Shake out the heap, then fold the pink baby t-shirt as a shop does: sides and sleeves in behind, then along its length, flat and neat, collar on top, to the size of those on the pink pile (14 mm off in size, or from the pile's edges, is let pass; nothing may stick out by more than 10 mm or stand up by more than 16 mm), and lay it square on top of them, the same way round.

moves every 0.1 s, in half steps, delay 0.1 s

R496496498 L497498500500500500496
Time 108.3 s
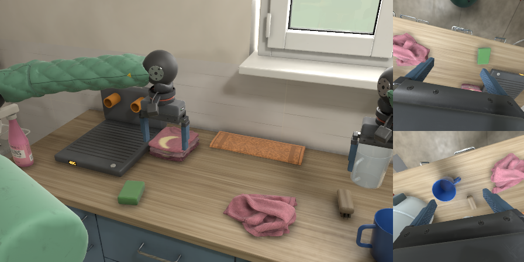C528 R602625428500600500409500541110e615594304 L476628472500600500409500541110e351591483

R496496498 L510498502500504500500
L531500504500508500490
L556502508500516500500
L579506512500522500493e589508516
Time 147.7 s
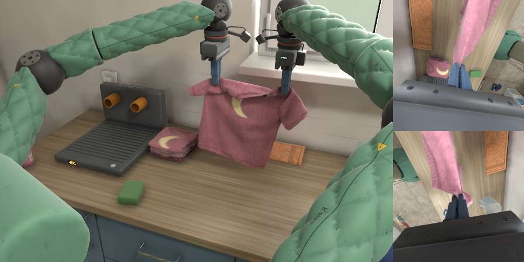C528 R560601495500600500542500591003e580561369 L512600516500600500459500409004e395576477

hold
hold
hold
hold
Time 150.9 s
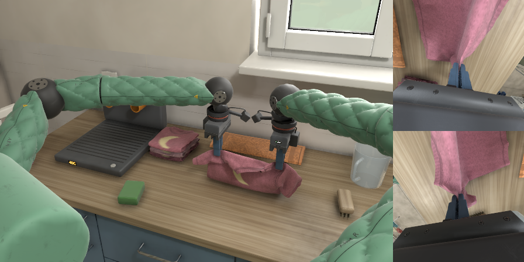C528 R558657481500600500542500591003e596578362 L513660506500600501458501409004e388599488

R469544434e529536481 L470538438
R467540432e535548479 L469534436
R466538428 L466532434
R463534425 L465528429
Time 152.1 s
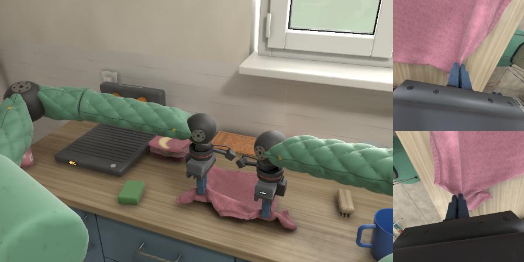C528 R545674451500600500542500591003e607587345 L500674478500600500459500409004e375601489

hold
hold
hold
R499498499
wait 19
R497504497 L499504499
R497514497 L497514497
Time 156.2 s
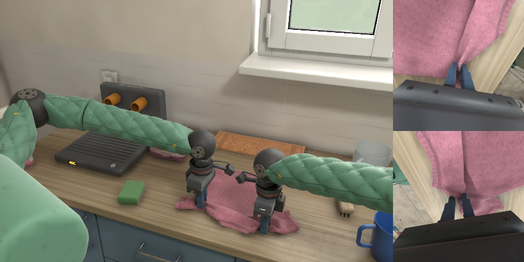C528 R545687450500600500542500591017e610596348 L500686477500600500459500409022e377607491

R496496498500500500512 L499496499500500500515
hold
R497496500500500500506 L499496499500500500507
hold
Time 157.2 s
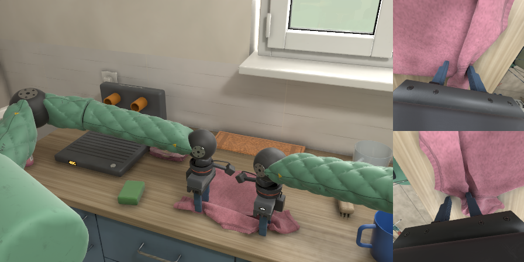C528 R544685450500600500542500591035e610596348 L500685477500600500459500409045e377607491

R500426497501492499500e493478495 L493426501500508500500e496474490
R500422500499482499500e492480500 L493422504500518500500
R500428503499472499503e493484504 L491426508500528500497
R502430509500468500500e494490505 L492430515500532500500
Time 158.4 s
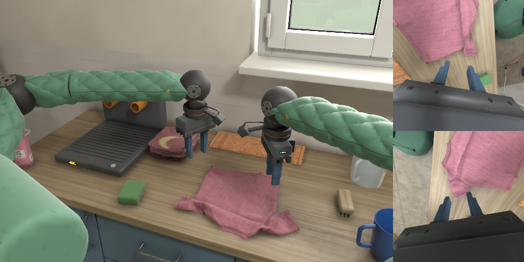C528 R548646457500600500487500599038e607586345 L496645490500600500417500444042e370595487

R506472516500482500500 L492474529500520500500
R501486507500490500500 L494486514
hold
hold
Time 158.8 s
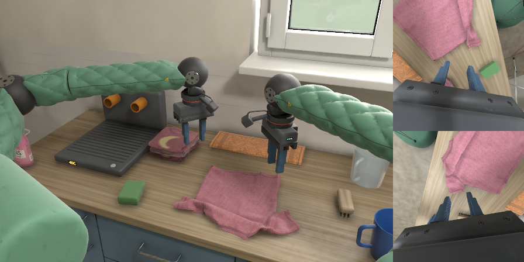C528 R550640461500600500473500596038e606586347 L495640496500600499410500457042e369595487

hold
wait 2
L497500500
R497498500
Re494498514
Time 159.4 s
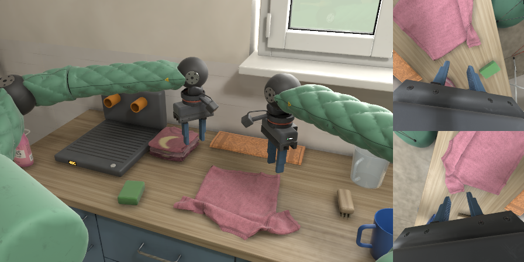C528 R550640461500600500473500596038e606586347 L495640497500600500410500456042e369595487

hold
hold
hold
R503498497 L503504492501494499500
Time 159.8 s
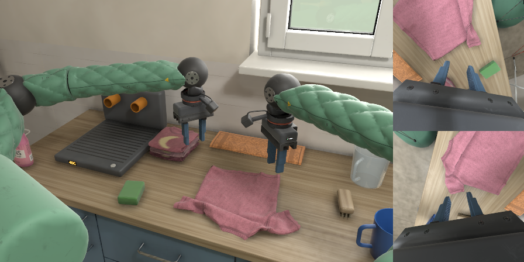C528 R550640461500600500473500596038e606585347 L495640497500600500410500456042e369596487

R510498496 L506514483501486499500
R516500494 L511526474500476500500e521502502
R520500492 L515534467500470500503
R522500491 L517538465500468500500
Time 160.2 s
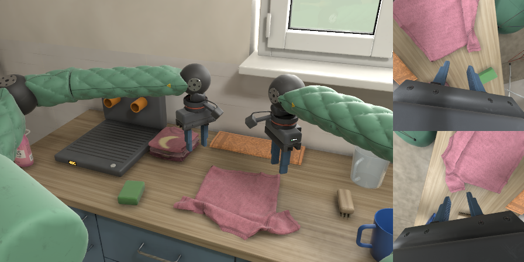C528 R553641460500600500473500596038e607586345 L497645493500600500416500445042e370595487

R520500492 L515544467500468500505
R520502495 L515546467499468499500
R520502495 L515546467499466499500
R519502494 L514548465500466500500
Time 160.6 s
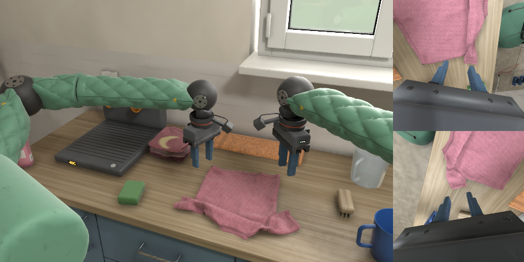C528 R558642459500600500473500596038e608588343 L501654486500600500432500427047e374596488

R519500494 L516550464500468500504e531512504
R519502494 L516552464500470500500
R517502495 L514554462500474500500
R517502498e501504504 L514560462501476499500
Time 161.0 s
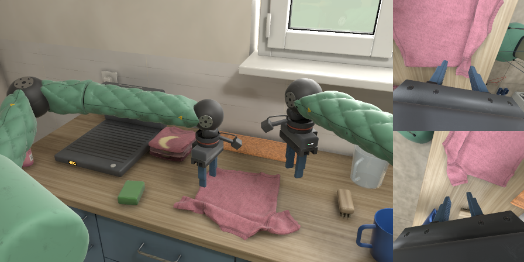C528 R563643458500600500473500596038e610590340 L505666478499600500451500413051e379597488

R516502499 L514564465500480497500
R513502496 L509566475499486499500
R512506495 L502566487500490500500
R507504496 L499554496
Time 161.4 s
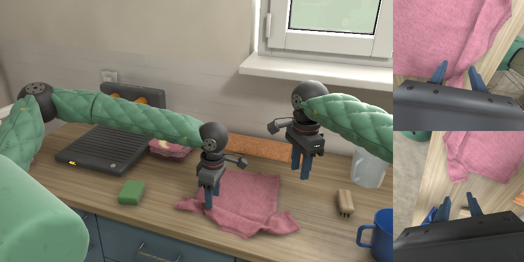C528 R567644457500600500473500596038e610590339 L508680472500600500463500407051e384602490

R503502497 L499538499e514524506
L497518500e511514503
R497498497 L496504498
hold
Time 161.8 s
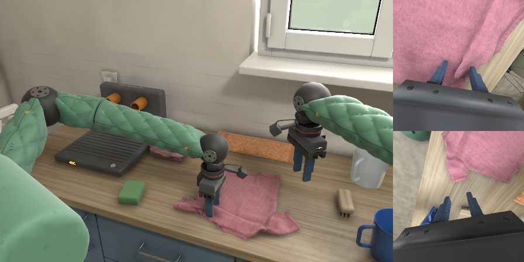C528 R568645457500600500473500596038e611591338 L508687472500600500464500407051e386605490

hold
hold
L497504497500500500504
L496504496500500500510
L495502494
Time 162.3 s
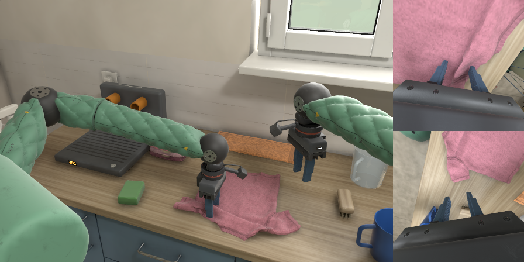C528 R568645457500600500473500596038e611591338 L508687472500600500464500407051e386606491

L495502491501500499509
L495502491
L495502491501500501506
L493504493
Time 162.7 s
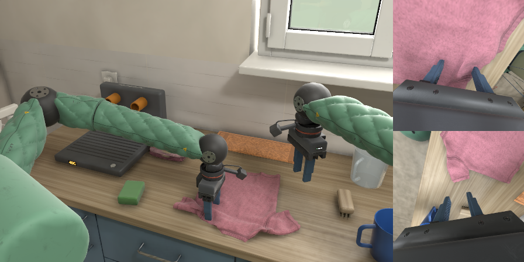C528 R568645457500600500473500596038e611591338 L508687471501600500464500407067e385606491

L495504491500502500507
L495502491501502499500
L493502493501500499506
L493502493
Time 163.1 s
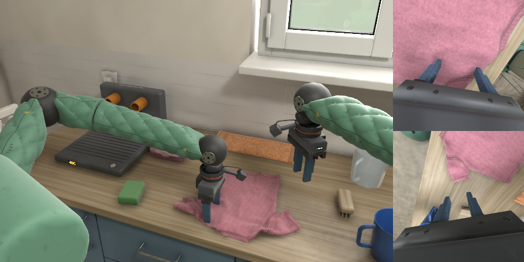C528 R568645457500600500473500596038e611591338 L508687470500600499464499407079e385606491

L495502491501500501504
L495502491
hold
hold
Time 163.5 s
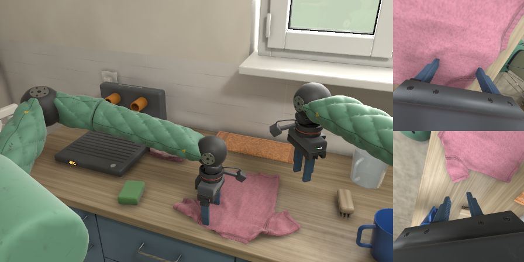C528 R568645457500600500473500596038e611591338 L507687468500600499464499407088e385605490

L496502498
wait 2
R493496498501498499500 L496480498501502499500
R489494497501496499500 L496458498501506499497
R482492495500492500500 L496436501501512499500
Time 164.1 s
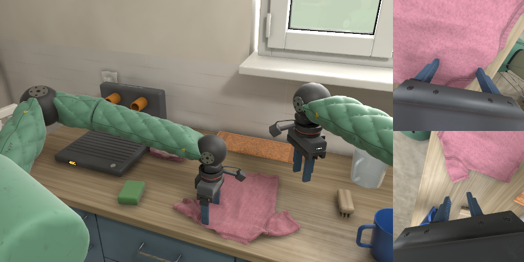C528 R567645457500600500472500596038e611591338 L507685468500600499463499407088e385605490

R475492493500488500500 L496428504501516499494e499476493
R470496495500484500500 L492434512500524500500
R468496494500480500500 L491448519500532500495
R468496494500478500500 L487458533500536500500
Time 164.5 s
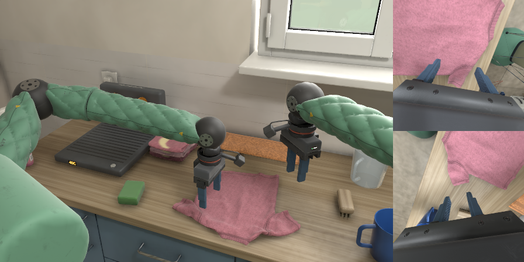C528 R563645456500600500463500593038e611591339 L506672470500600500450500413077e382599489

R466496496500478500500 L486460543500536500496
R465496494499478499500 L484464550500534500500
R463496496499478499500e492496524 L482466554500534500495
R462494497500478500500e492494524 L483470559501536501500
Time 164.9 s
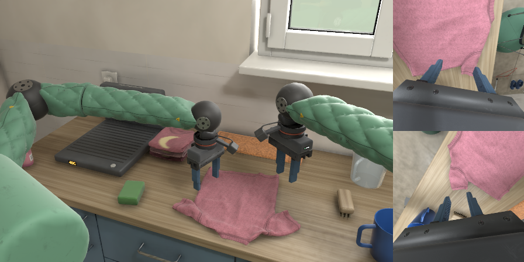C528 R556644455501600500448500585038e610591341 L503664479500600499429500430068e378600489

R460494498500480500500 L486474559503536500495
R458496498500480500500 L491478560501536499500
R457498501500480500497 L493482558500534500495
R456496505500478500500 L499484552500536500500e514512503
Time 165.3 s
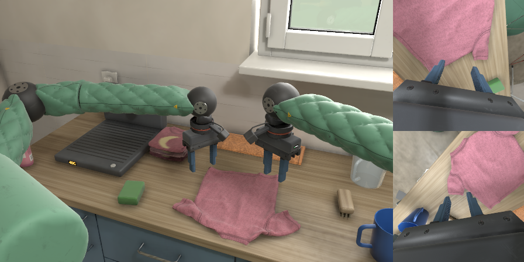C528 R548644455501600500435500576038e609589344 L501659492500600500413500451058e374602490

R454496510500476500500 L507486546500536500495
R450496511500474500500e484496545 L511488544501534499500
R444498513500472500500e481494550 L512490543501534499494
R437500517500472500500e478496556 L512490543500536500500
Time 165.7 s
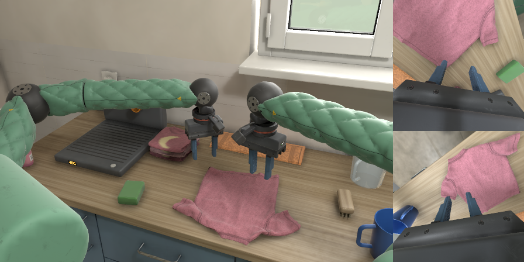C528 R538644457501600500423501563035e606588350 L503657503501600500403500475047e376603490

R433500521499472501500e475500561 L514492544501536501495
R428500525499472501500e470500568 L517492545503536500500
R425500528500472500500e469498570 L517492545501534499495
R418500529503470500500e463498575 L517492545500536500500
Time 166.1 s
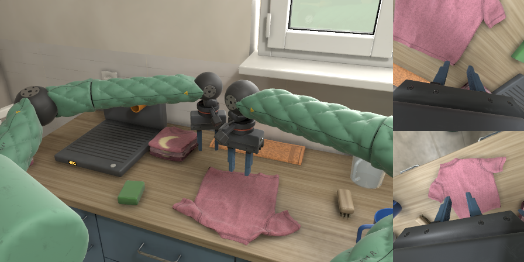C528 R524645462500600499411501546035e601586360 L507656512500600500400500501037e381605491

R421500529501472501500e462502573 L515494543500534500497
R431500526500478500500 L516496535501528499500
R450500519500484500500 L510496526501520499500
R473498509 L505496512
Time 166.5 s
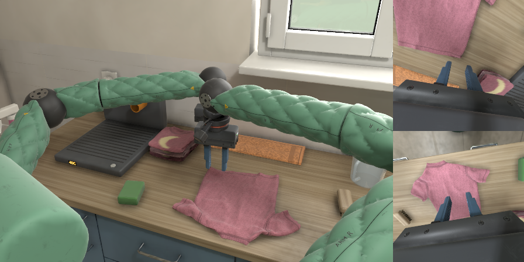C528 R509645468501600500404501529035e594584373 L510655521500600500403500523034e387607491

L501496501500504500500
hold
hold
hold
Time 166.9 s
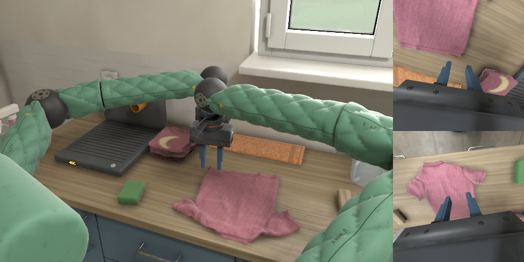C528 R507645469500600500404500527035e592584376 L511655522500600500404500527034e388608491

R497498500 L497498500
R489502502500498500500 L496500498
R474510507 L493504498
R457524512 L492514500500498500500
R443538517500498500500e466512558 L490524498
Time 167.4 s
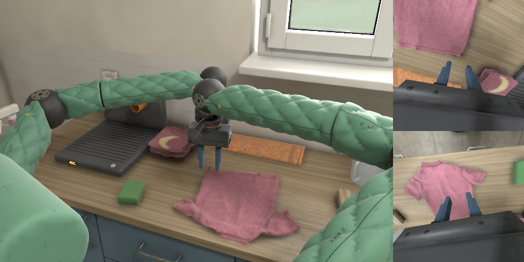C528 R505647470500600500403500526035e591585378 L510656522500600500404500527034e387608491

R437548520e462514562 L489532497501496499500
R438554519501496499500 L487534498
R446558515 L490538498500498500497
R457560512500498500500 L493542498500498500500
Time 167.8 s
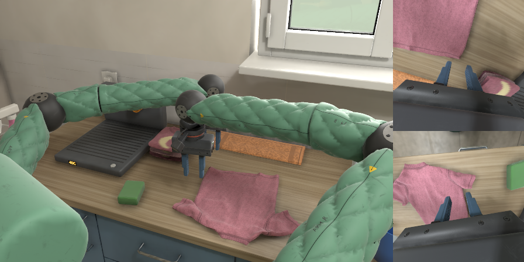C528 R493657474500600500403501524035e584586388 L509663522501600500403500524034e385611492

R463566510e477536549 L494550497500498500500
R467570509e481540545 L494554497
R473574506501498501500e486542540 L496560496
R486578502 L497564497
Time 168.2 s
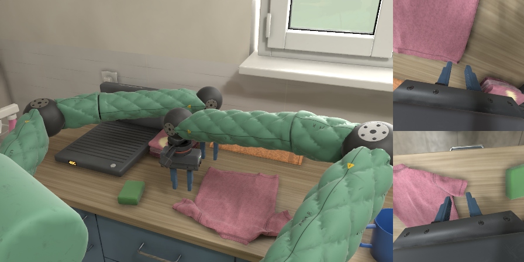C528 R485671477501600500403501524035e579592397 L507673522500600500403500523031e383616493

R496568498 L500556497
R500552497 L500544497
R502530496 L500526497
R500512497 L500510497
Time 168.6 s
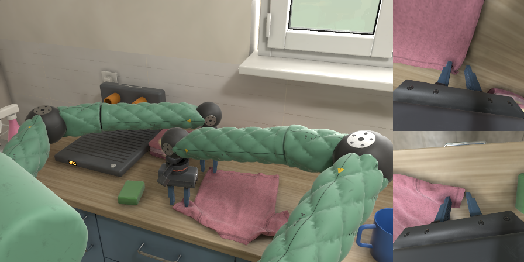C528 R483686478500600500403500523035e579599402 L507686522500600500403500523031e383622494

hold
hold
hold
R500504497500500500497
